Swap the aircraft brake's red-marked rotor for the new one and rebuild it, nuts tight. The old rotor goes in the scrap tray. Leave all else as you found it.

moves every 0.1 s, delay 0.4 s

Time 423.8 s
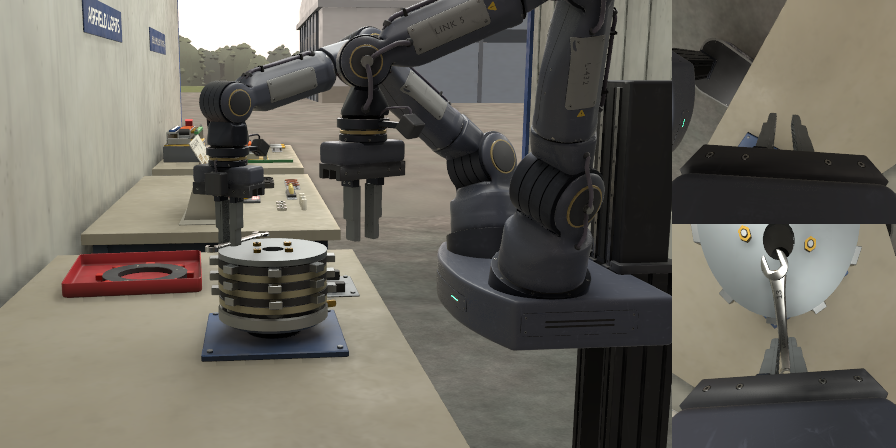C510 R455568576500600500593500463012e512492627 L509553517500600500420500441021e581464522

hold
hold
B501501500
B507507500
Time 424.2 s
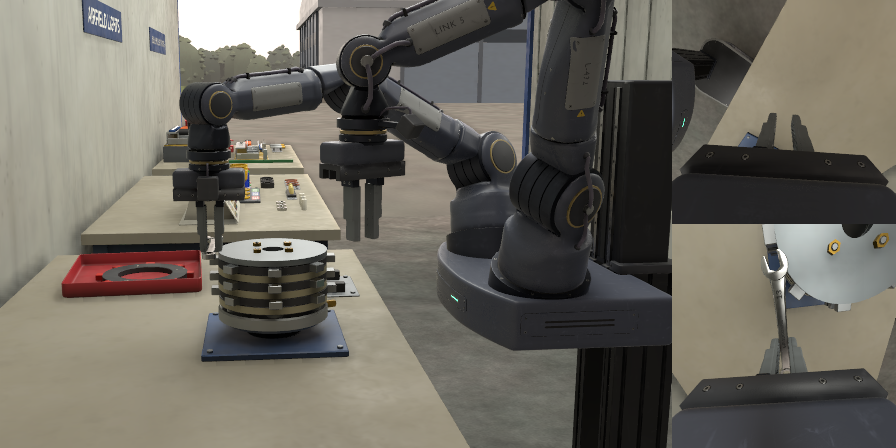C510 R450568568500600500600500509012e508502621 L509553517500600500420500441021e581464522

R501499501 B517518500
B526529500
B531534500
R500500498501500500500 B528532500
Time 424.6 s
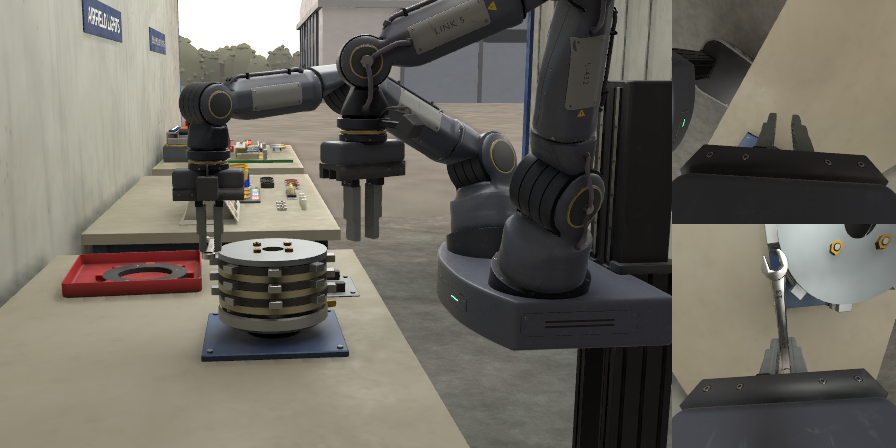C510 R449568568500600500600500509012e508502620 L509553517500600500420500441021e581464522

R502498501 B520522500
B509510500
hold
hold
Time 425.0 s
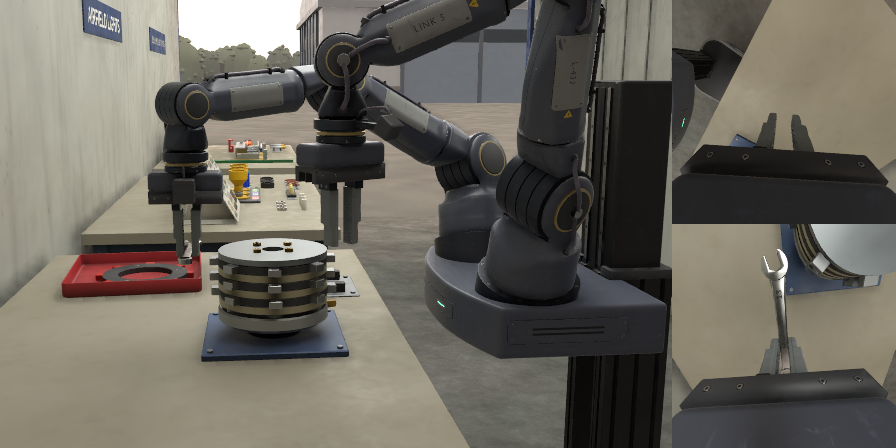C510 R440569556500600500600500509012e499503608 L500553505500600500420500441021e572464510

hold
hold
hold
hold
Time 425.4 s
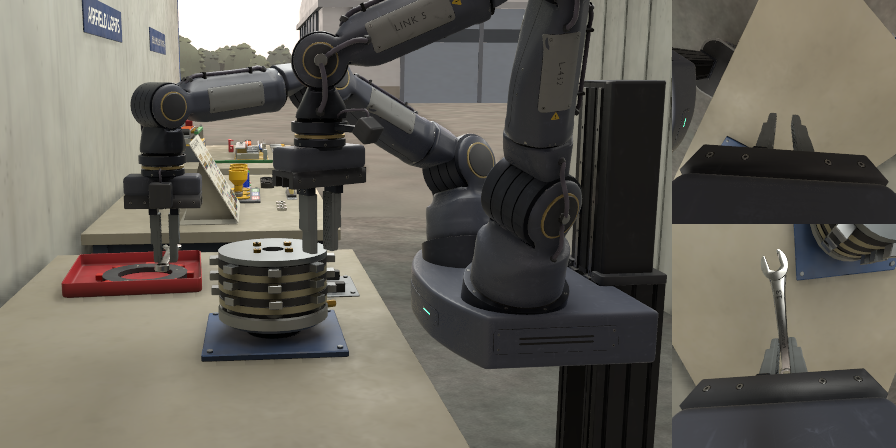C510 R436568550500600500600500509012e495501602 L495553499500600500420500441021e568464504

hold
R501511502
R501524501
R501536501
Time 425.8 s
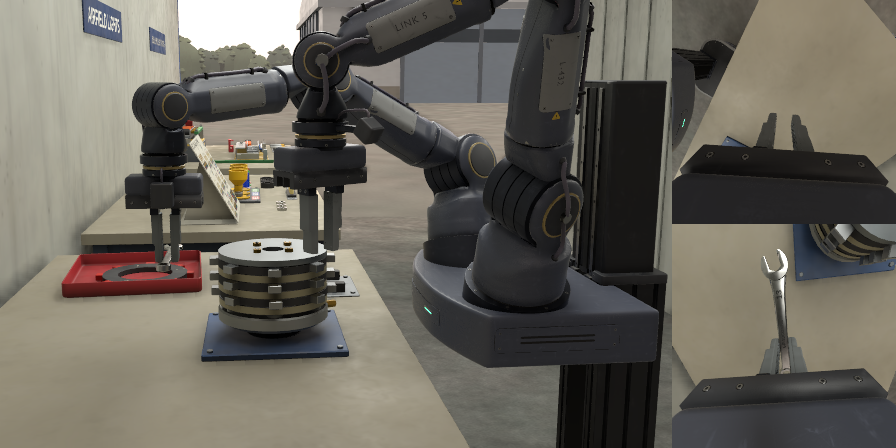C510 R436568549500600500600500509012e494502602 L495554498500600500420500441021e567464504

R501543502
R501545502
R501543502
R502541501
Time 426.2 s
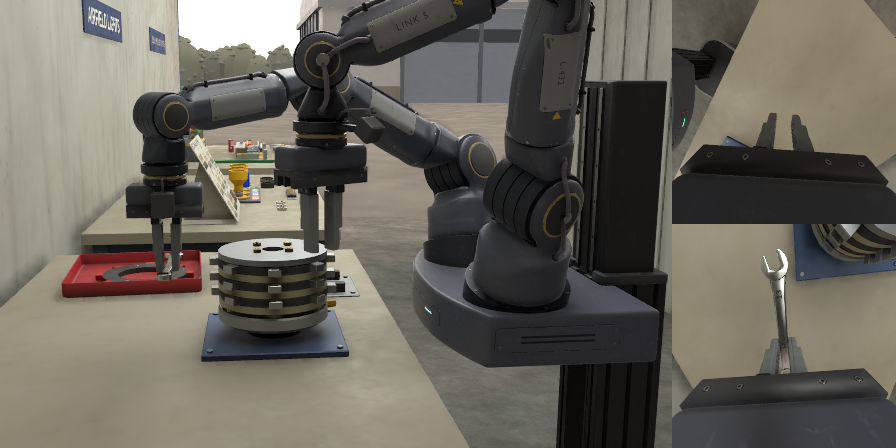C510 R436574550500600500600500509012e494504602 L495553499500600500420500441021e568464504

R502540501
R501537501
R500535501
R500524501
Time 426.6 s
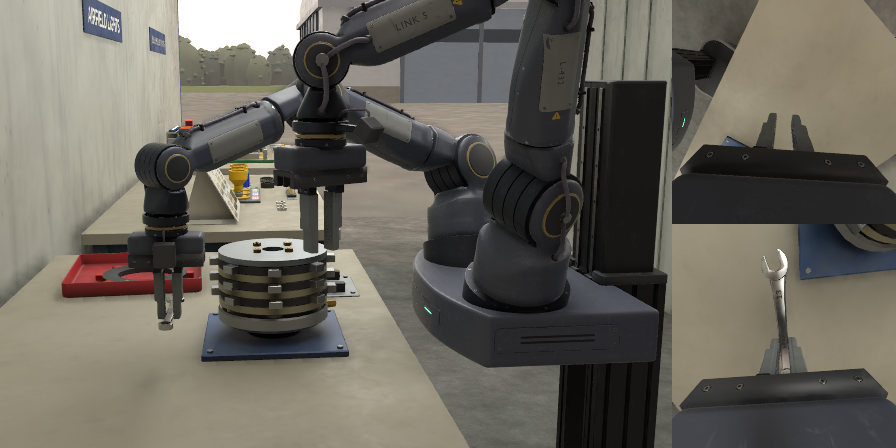C510 R436593550500600500600500509012e491511601 L495553499500600500420500441021e568464504

R501516501
R501510501 L501499501
R501508502
R501504501
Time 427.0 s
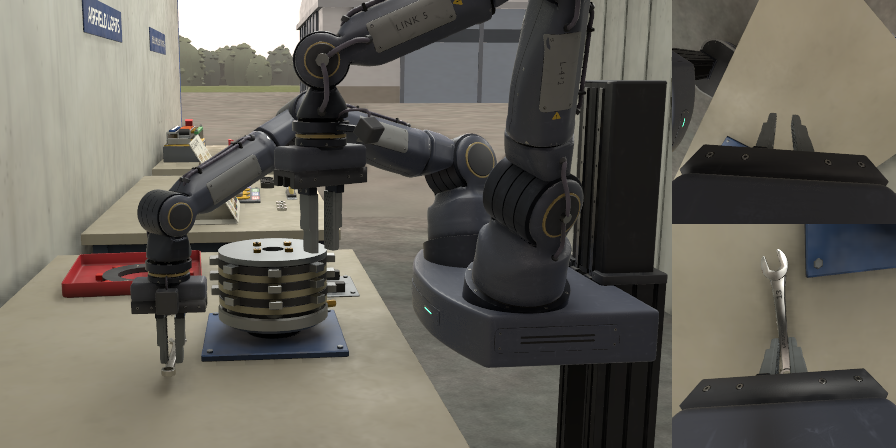C510 R436610550500600500600500509012e488520599 L495553499500600500420500441021e568464504

hold
hold
R501500501499500500522
hold
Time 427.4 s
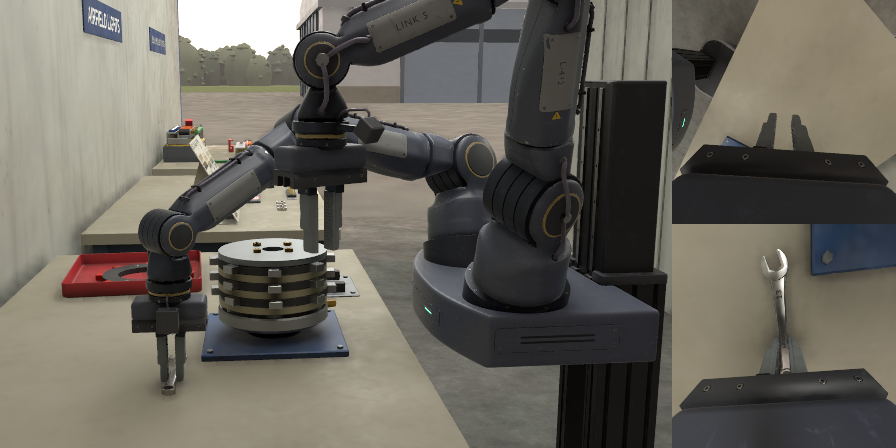C510 R436617550500600500600500509012e488523598 L495553499500600500420500441021e568464504

hold
hold
hold
R501499501500500500500
R501493501
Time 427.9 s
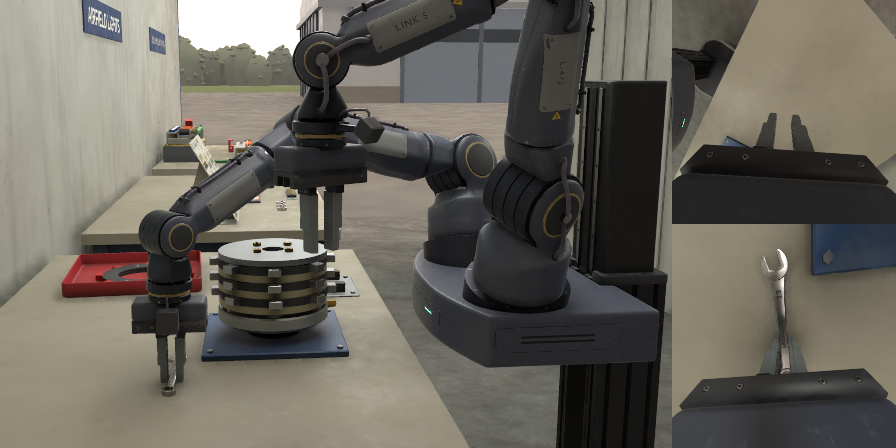C510 R436617550500600500600500509012e487523599 L495553499500600500420500441021e567464504

R501484501
R501471501
R501459501
R501452501
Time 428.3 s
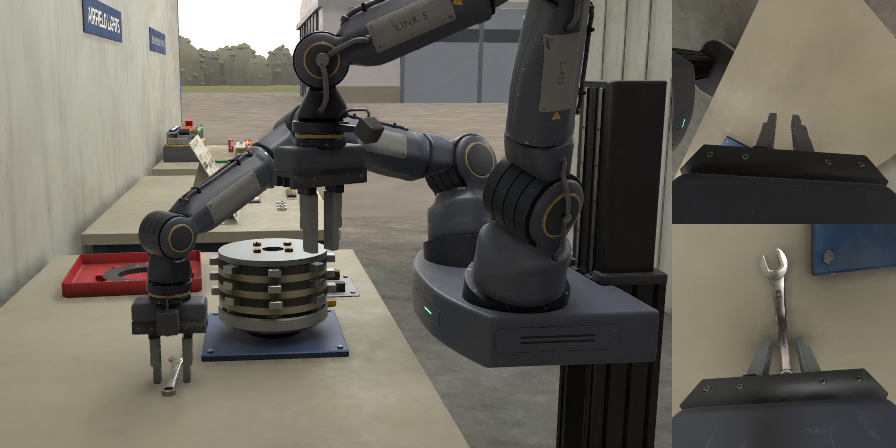C510 R436617550500600500600500509034e487523598 L495553499500600500420500441021e567464504

R501449501
R501454501
R501465501
R501479501
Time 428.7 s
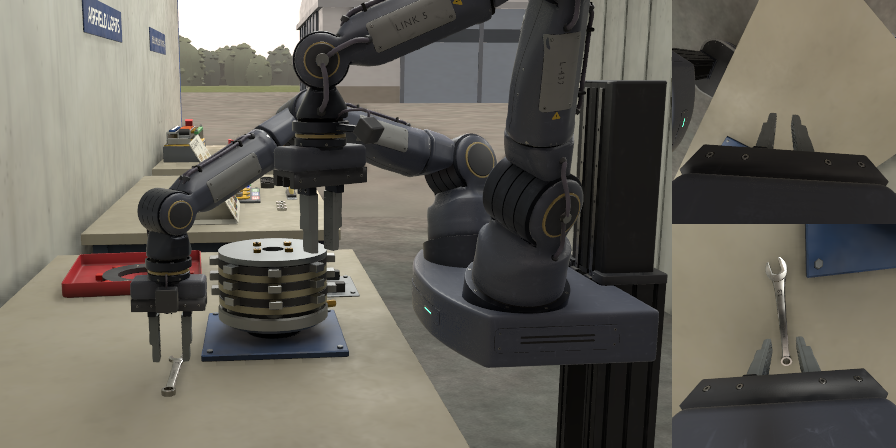C510 R436606550499600500600501509034e489516600 L495553499500600500420500441021e568464504

R501491501
hold
hold
hold
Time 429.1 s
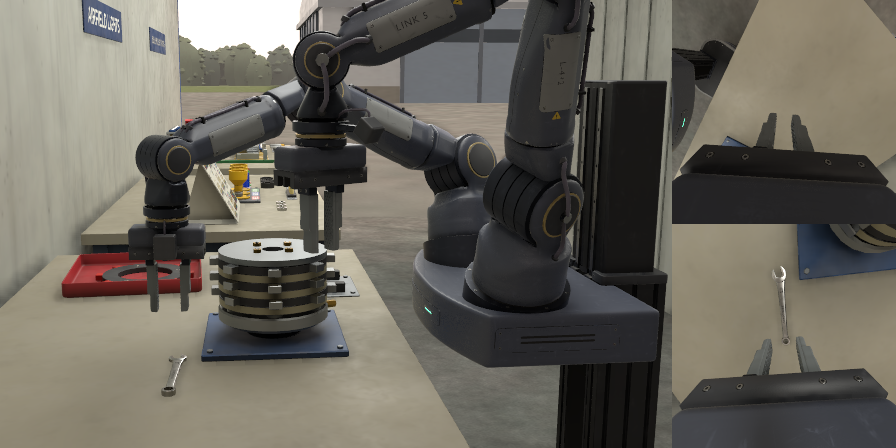C510 R436586550500600500600500509034e492507602 L495553499500600500420500441021e567464504

hold
hold
hold
hold
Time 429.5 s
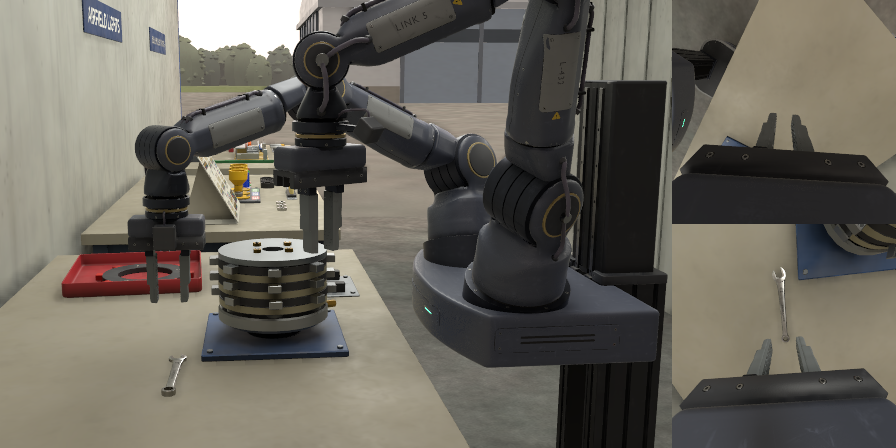C510 R436584550500600500600500509034e492506602 L495553499500600500420500441021e567464504

hold
hold
hold
hold
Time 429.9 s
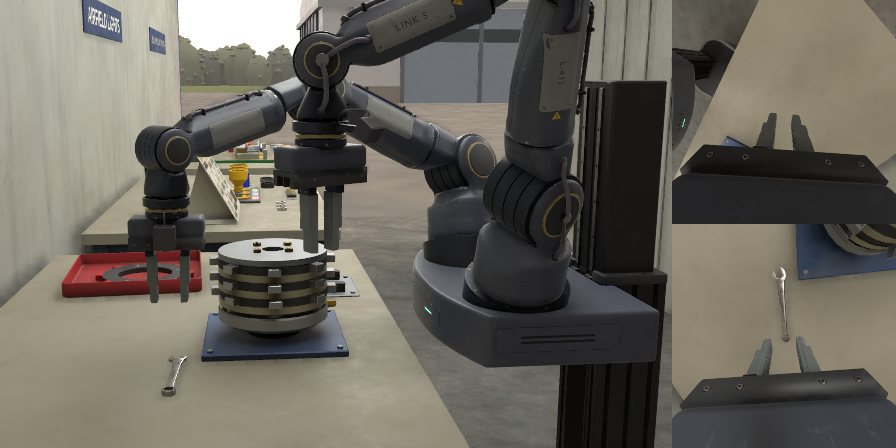C510 R436584550500600500600500509034e492506602 L495553499500600500420500441021e567464504

hold
hold
hold
hold
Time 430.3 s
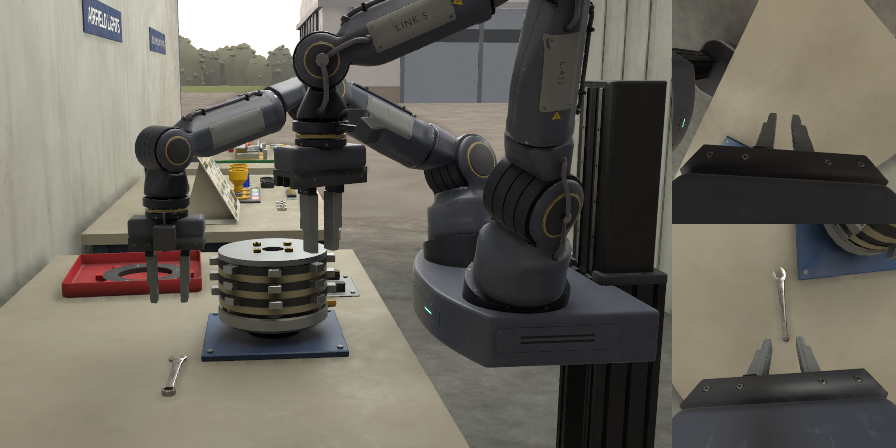C510 R436584550500600500600500509034e492506602 L495553499500600500420500441021e567464504

done
